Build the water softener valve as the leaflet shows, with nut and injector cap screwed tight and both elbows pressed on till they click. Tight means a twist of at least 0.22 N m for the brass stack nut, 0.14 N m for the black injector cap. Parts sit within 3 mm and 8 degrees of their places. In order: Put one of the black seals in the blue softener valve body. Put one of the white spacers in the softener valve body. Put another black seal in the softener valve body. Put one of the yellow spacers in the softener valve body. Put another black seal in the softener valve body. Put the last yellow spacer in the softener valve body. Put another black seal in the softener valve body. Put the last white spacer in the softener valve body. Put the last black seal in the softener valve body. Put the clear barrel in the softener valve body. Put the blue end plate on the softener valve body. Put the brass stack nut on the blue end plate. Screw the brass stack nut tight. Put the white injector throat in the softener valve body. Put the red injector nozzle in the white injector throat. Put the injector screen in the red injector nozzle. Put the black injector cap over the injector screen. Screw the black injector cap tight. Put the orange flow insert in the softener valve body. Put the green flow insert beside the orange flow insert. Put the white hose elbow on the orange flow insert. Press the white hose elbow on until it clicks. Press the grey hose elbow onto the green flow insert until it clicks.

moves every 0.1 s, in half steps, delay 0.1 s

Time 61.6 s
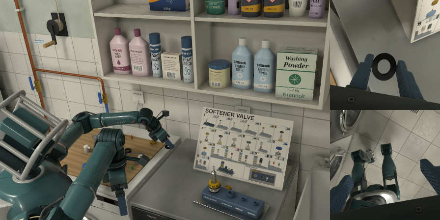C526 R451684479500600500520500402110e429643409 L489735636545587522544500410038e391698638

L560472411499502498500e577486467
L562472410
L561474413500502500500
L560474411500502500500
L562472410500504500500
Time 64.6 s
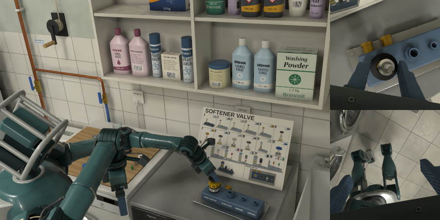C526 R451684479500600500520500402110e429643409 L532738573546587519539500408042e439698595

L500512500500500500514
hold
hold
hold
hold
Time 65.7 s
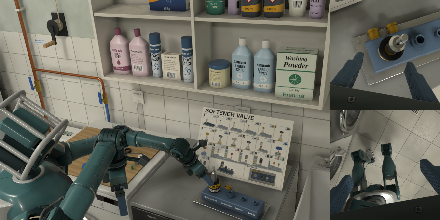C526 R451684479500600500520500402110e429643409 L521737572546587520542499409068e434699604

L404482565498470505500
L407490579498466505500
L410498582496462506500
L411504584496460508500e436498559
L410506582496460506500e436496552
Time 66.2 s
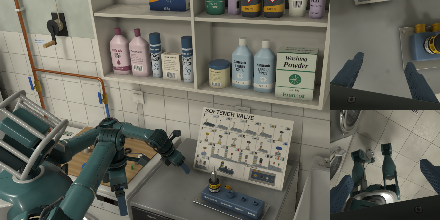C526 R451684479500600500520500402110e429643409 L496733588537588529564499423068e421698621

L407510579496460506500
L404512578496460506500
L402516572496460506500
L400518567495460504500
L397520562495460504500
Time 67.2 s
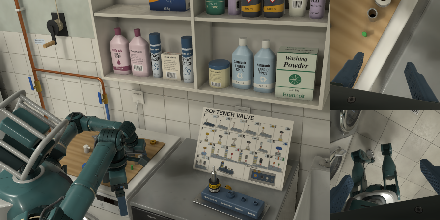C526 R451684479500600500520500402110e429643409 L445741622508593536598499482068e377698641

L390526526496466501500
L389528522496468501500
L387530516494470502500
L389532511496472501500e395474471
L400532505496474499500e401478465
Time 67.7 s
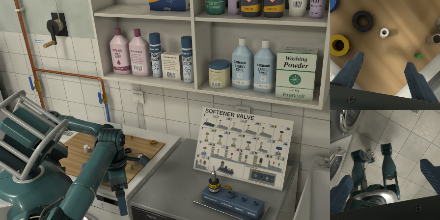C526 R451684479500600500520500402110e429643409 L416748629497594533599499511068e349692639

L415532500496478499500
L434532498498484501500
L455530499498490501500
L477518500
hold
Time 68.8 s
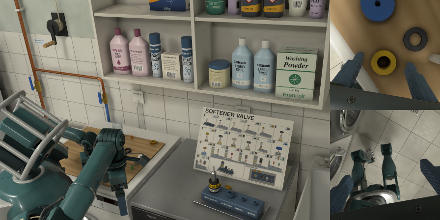C526 R451684479500600500520500402110e429643409 L395758629492595530596499528068e330687631

L500526500
L500516500
hold
hold
L500500500500500500469
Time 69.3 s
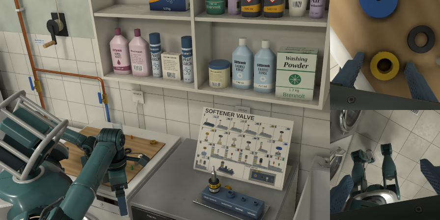C526 R451684479500600500520500402110e429643409 L395764629492595530596499529068e332687632

hold
hold
hold
hold
hold
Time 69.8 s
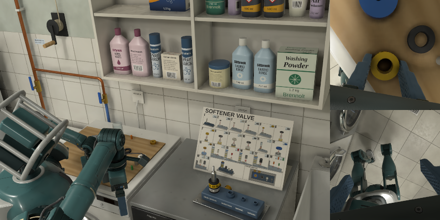C526 R451684479500600500520500402110e429643409 L395764629492595530596499529043e332687632

hold
L500500500500500500492
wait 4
L509476501500504500500
L523454500500506500500
L556448497500514500500
L585460494501522502500
L605466491501530502500
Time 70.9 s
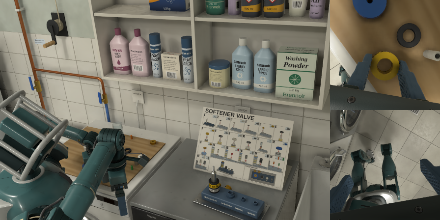C526 R451684479500600500520500402110e429643409 L401756629494595531597499524042e334688633

L608468488500532500500
L609468483499532498500
L606468482500530500500
L607470479500532500500
Re499500498 L608470477500532500500e600512501
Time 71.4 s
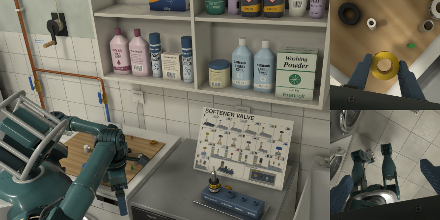C526 R451684479500600500520500402110e429643409 L428747625501595531600500498042e360696641

L607470473499534498500
L606468471501534497500
L605472467501534497500
L603472466499534498500
L602472464500534500500
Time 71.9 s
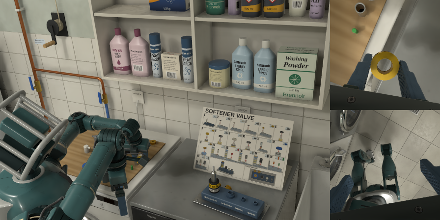C526 R451684479500600500520500402110e429643409 L456740618510595530595500468042e386698639

L603470462500534500500
L602470458499536498500
L599470455499536498500
L598472453501536497500e575480455
L599472450501536497500
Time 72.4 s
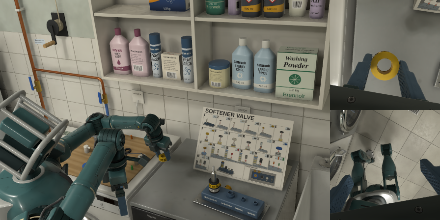C526 R451684479500600500520500402110e429643409 L482732608518595524580500440042e408697630

L596472447499536498500
L595472443499536498500
L594472442501536497500
L591474438501536497500
L588474435499538498500
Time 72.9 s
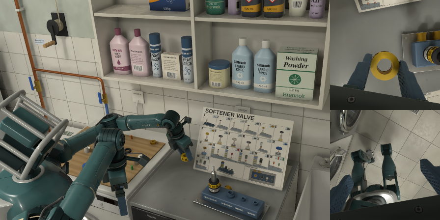C526 R451684479500600500520500402110e429643409 L507724593525595517557500418042e427692614

L582474433499538498500
L576476433499534498500
L565484439501528497500
L547498454501522497500
L530510470499514498500
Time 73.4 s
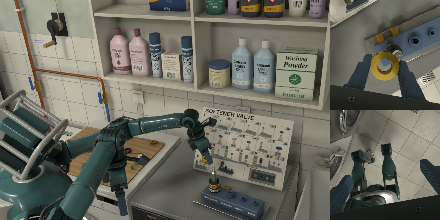C526 R451684479500600500520500402110e429643409 L527719576529595509529500404042e440685590

L515512488499508498500
L505506496
L500502500500500500500
L500500500
hold
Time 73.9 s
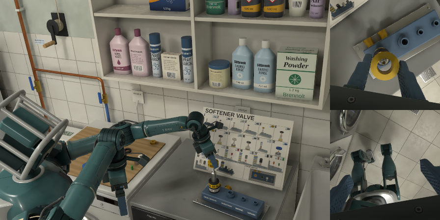C526 R451684479500600500520500402110e429643409 L531720572531595507522500402042e442685584

hold
L500518500
L501536502
L501542502
L501534502
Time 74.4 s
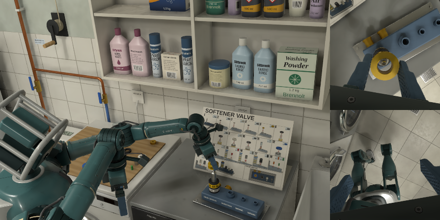C526 R451684479500600500520500402110e429643409 L531724572530595507522500402042e442687584

L500526500
L500524500
L500530500
L500542500
L500544500
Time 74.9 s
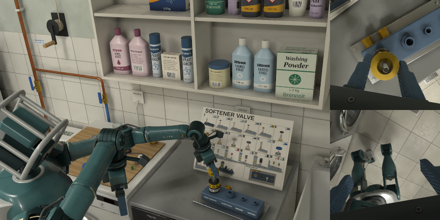C526 R451684479500600500520500402110e429643409 L531731572530595507522500402042e442691586

L500540500
L500526500
L500512500500500500513
hold
hold
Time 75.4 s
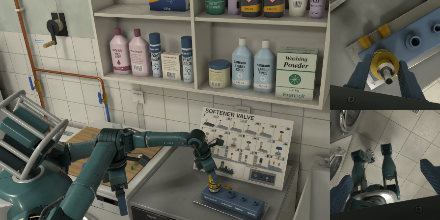C526 R451684479500600500520500402110e429643409 L531740572531595507522500402044e442696587

hold
hold
hold
L479478495
L458458496500498500513
L440456517501490497500
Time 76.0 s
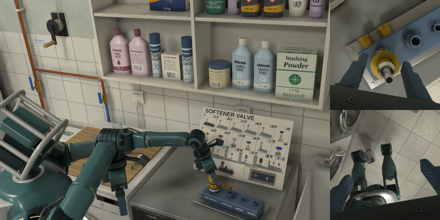C526 R451684479500600500520500402110e429643409 L530739572530595507522500402055e441695589

L430474542501480497500
L421496566501472497500
L420510579501466497500
L419516588501464497500
L421518589501462497500
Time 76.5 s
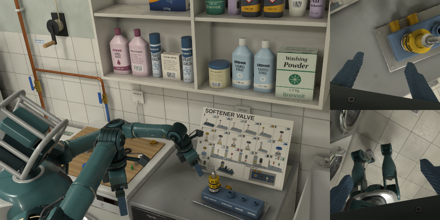C526 R451684479500600500520500402110e429643409 L512733583532594514540500408068e430696611

L421518589501462497500
L422520591503462497500
L424520590503464497500
L423520588503464497500
L423522588504464499500
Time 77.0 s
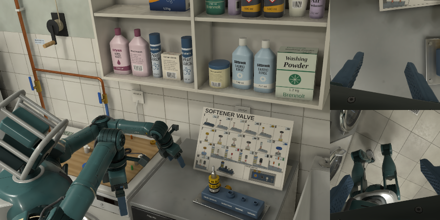C526 R451684479500600500520500402110e429643409 L492738606529592525567499426068e411699628

L423522588504464499500
L423522588504464499500
L423522588504464499500
L424522586504464499500
L425522588504464499500
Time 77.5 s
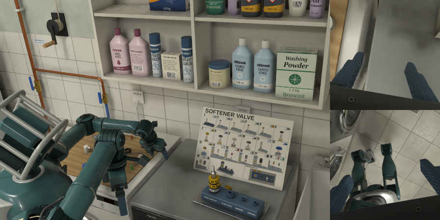C526 R451684479500600500520500402110e429643409 L472744629521591536587499452068e391700638

L422522587504464499500
L423524588506464500500
L422524587506464500500
L422524587504464501500
L422524587504464501500
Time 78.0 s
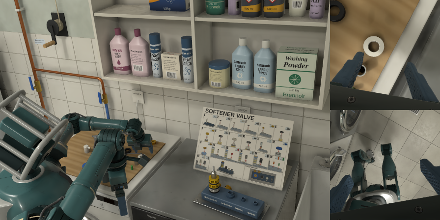C526 R451684479500600500520500402110e429643409 L452750652509589545598500482068e373699641

L424526586504464501500
L430526580504466501500
L439522568504470501500
L451520553504478501500
L463518540504484501500
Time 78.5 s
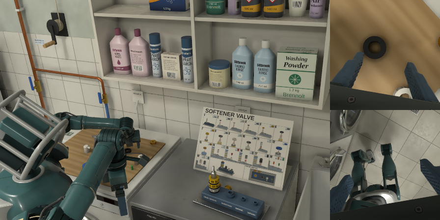C526 R451684479500600500520500402110e429643409 L433756673494587548599500513068e362697641

L480512522502492499500
hold
hold
hold
hold
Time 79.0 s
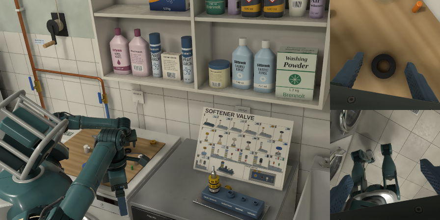C526 R451684479500600500520500402110e429643409 L428759678491587549598499520068e360697641

L501508502500498500500
L501516502
L500522500
L500520500
L500512500
hold
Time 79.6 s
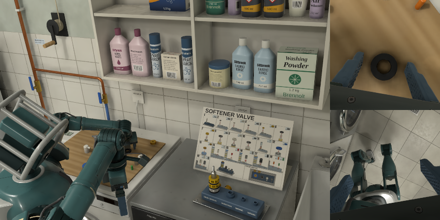C526 R451684479500600500520500402110e429643409 L428762679490587549598499521068e361698641

hold
L502500499500500500468
hold
L500500500
hold
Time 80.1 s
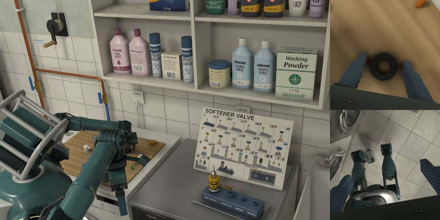C526 R451684479500600500520500402110e429643409 L428763679490587549598499521053e362698641

hold
hold
hold
hold
L508474493500502500496
L519450481500508500500
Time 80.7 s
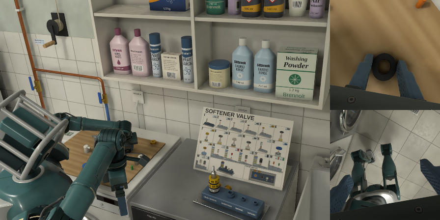C526 R451684479500600500520500402110e429643409 L428763679490587549598499521039e361698641

L542444458500516500500
L563454438500524500500
L577460424501528502500
L580462421501530502500e551504501
L582464420500532500500e555500500
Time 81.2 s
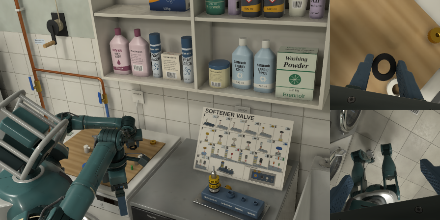C526 R451684479500600500520500402110e429643409 L440751667498587550600500505038e366698641

L580464421499532498500
L580466419500530500500
L582468418500530500500
L582470418500530500500
L582468418498530501500
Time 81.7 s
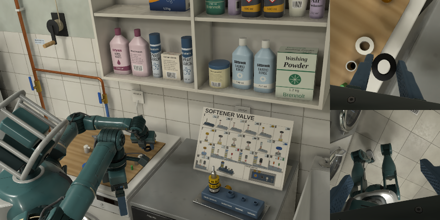C526 R451684479500600500520500402110e429643409 L461742646512586549597500477038e383699640

L582468418498532501500
L581470417499532498500
L581470417499532498500
L581468417500532500500e572482464
L581468417500532500500e574484457
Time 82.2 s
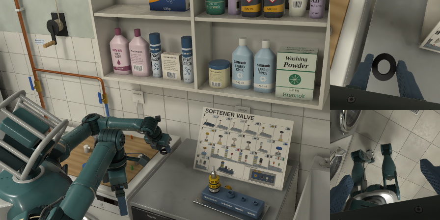C526 R451684479500600500520500402110e429643409 L482734624525587543587500451038e402699633

L581470417499530498500e571484454
L581472417499530498500
L581470417499532498500
L582472414500532500500
L581472417500532500500
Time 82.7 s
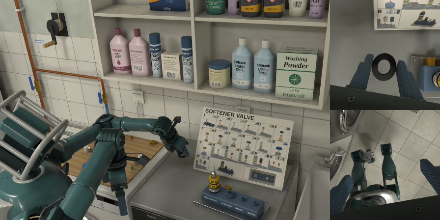C526 R451684479500600500520500402110e429643409 L503726603535587535570500429038e421694621

L580474415499532498500
L579474417499532498500
L574476421501530497500
L567482430501526497500
L550498449499520498500
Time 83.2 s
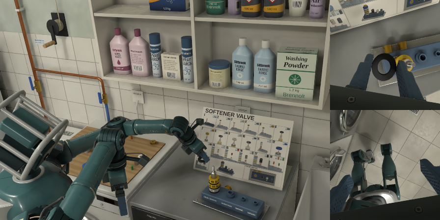C526 R451684479500600500520500402110e429643409 L524719581543587524548500412038e435690602

L533510467500512500500
L516512486500506500500
hold
hold
hold
